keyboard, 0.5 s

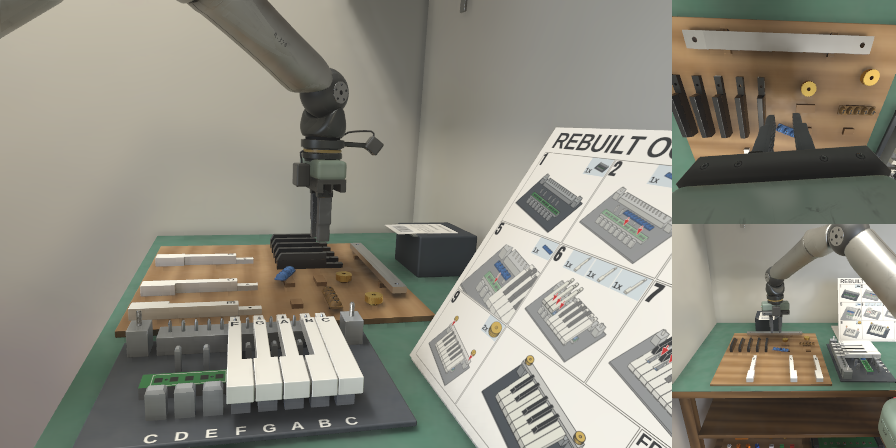R -20 179 780, 0 100 -1, 32 -1 -95, 23. Base. Camera 262, 1 21 98, 100 -4 0

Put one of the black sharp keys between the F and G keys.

> a3 f21 w36 e5
